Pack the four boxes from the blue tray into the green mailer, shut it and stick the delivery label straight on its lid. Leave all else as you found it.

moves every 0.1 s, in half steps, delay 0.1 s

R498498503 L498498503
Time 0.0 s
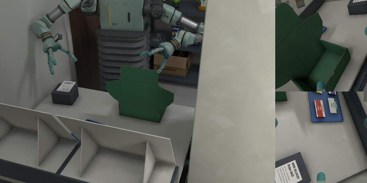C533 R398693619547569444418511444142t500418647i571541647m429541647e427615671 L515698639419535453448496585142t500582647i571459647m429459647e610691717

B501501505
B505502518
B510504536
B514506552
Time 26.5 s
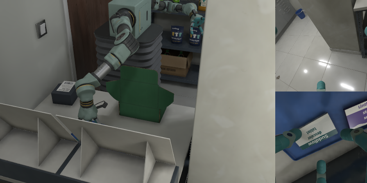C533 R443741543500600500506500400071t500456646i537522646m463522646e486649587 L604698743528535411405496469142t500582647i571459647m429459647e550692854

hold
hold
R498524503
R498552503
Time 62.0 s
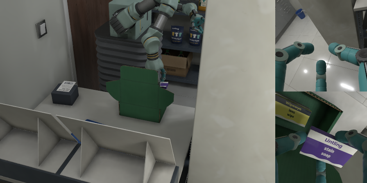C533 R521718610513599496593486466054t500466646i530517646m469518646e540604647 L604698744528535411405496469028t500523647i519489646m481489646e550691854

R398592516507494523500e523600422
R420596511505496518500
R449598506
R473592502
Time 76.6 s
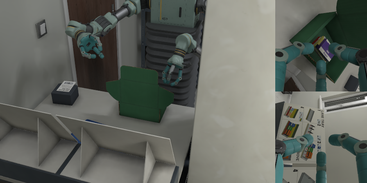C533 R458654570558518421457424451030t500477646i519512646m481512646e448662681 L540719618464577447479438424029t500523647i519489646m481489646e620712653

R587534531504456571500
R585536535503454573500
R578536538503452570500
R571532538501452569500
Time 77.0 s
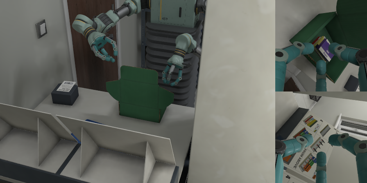C533 R472661575563544436501417444030t500477646i519512646m481512646e451657678 L540719618464577447479438424029t500523647i519489646m481489646e620712653

R565530536503454566500
R560526536500452567500
R560526536502450568500
R557524536501448569500e543460473
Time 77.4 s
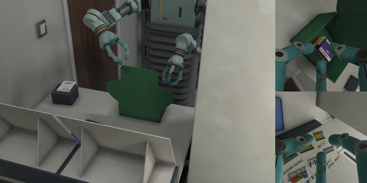C533 R482667580556568452546427449030t500477646i519512646m481512646e456653674 L540719618464577447479438424029t500523647i519489646m481489646e620712653

R553520536500446567500
R547514534500448564500
R543510532502448560500
R540506530502448560500
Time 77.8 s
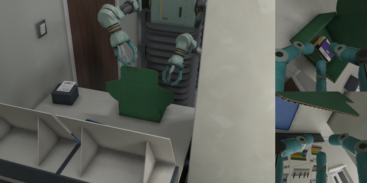C533 R490672586539586467581451468030t500477646i519512646m481512646e461648671 L540719618464577447479438424029t500523647i519489646m481489646e620711653

R541502528503446563500
R541498528503444563500
R541492526503446563500
R534490521502452553500
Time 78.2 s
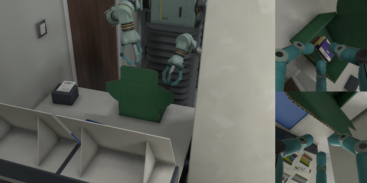C533 R496673590516596476598483495030t500477646i519512646m481512646e469643667 L540719618464577447479438424029t500523647i519489646m481489646e620712653

R527490517501462543500
R516492512502476527500
hold
R501496506501496506500
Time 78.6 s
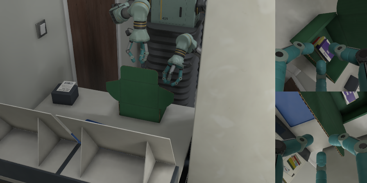C533 R501672592495597478598509518030t500477646i519512646m481512646e475640665 L540719618464577447479438424029t500523647i519489646m481489646e620712653

hold
hold
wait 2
R500496507
hold
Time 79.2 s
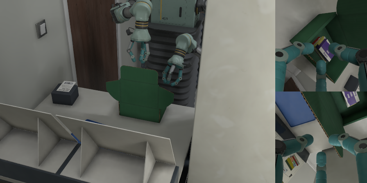C533 R501672593493597479597511520030t500477646i519512646m481512646e476639665 L540719618464577447479438424029t500523647i519489646m481489646e620711653

R499496509
hold
hold
hold
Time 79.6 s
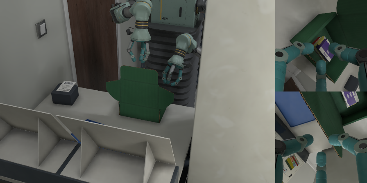C533 R501672593493597479597511520030t500477646i519512646m481512646e476639665 L540719618464577447479438424029t500523647i519489646m481489646e620711653

R496520502497500501500
R494540501494500501500
R493556500492500502500
R494556501
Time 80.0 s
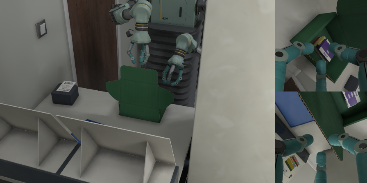C533 R501676593493597477597512520030t500477646i519512646m481512646e475641665 L540719618464577447479438424029t500523647i519489646m481489646e620711653

R496552502
R500544504
R500528504
R500514504
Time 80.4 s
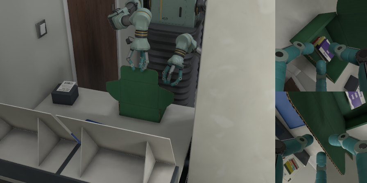C533 R500684592492597475597513520030t500477646i519512646m481512646e472649666 L540719618464577447479438424029t500523647i519489646m481489646e620712653

hold
Rt500503500i497498500m503498500
Rt500504500i496497500m504497500
Rt500504500
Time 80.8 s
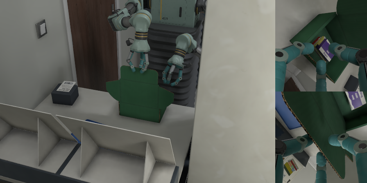C533 R500686592492597475597513520027t500478646i518511647m482511646e472650666 L540719618464577447479438424029t500523647i519489646m481489646e620711653

Rt500504500i496497500m504497500
Rt500504500i496497500m504498500
Rt500504500i496498500m504498500
Rt500504500i495498500m504498500
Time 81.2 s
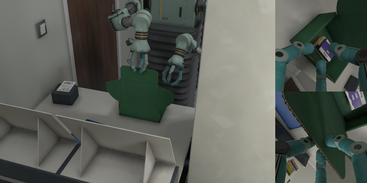C533 R500686592492597475597513520016t500483646i514508647m486508647e472650666 L540719618464577447479438424029t500523647i519489646m481489646e620711653

Rt500504500i495498500m504498500
Rt500504500i495497500m504497500
Rt500504501i495497500m505497500
Rt500505500i500500499
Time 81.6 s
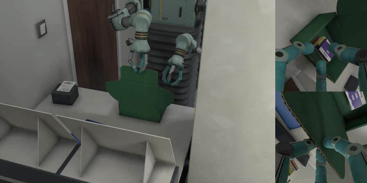C533 R500686592492597475597513520008t500488647i510506648m490505647e472650666 L540719618464577447479438424029t500523647i519489646m481489646e620711653

Rt500506500i500500499m506497500
Rt500507499m506497499
Rt500504498i493496497m505498497
Rt500506495i487492494m509495493
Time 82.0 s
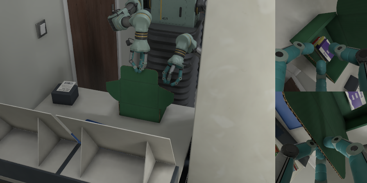C533 R500686592492597475597513520003t500492648i511507647m493504648e472650666 L540719618464577447479438424029t500523647i519489646m481489646e620711653

Rt500510493i483490490m514492489
hold
R500496504
hold
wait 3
